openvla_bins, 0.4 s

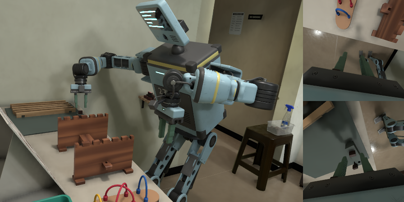R -402 27 1451, 1 100 1, 93 -1 37, 39. L 50 129 911, -11 96 27, -53 -29 80, 39. Base. Camera 546, 10 -96 -27

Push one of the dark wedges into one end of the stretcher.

124 146 132 128 123 127 90 128 128 128 128 128 128 90 128 128 128
